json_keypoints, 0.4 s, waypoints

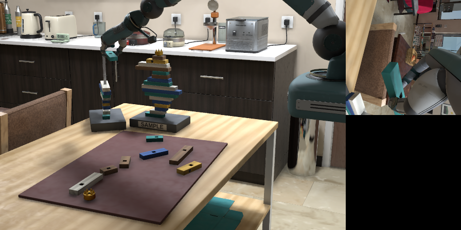R 790 43 295, 49 -46 -74, 68 73 0, 12, tips 16 27 124, 15 64 125, 6 44 63. Base. Camera -113 1377 526, 43 -86 -27, -90 -44 -1
{"arm": {"points": [731.3, 98.7, 383.7, 779.6, 31.3, 295.5, 801.4, 54.8, 295.4], "thumb": [15.6, 27.1, 123.9], "index": [15.0, 64.0, 125.3], "middle": [6.3, 44.4, 62.7]}, "base": [0.0, 0.0, 0.000]}

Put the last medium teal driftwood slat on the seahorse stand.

{"arm": {"points": [825.6, 18.2, 408.1, 871.4, -50.3, 320.3, 886.6, -37.3, 320.4], "thumb": [17.4, 47.6, 117.3], "index": [18.8, 43.7, 118.3], "middle": [6.3, 43.9, 63.4]}, "base": [-0.1, 0.0, 0.000]}
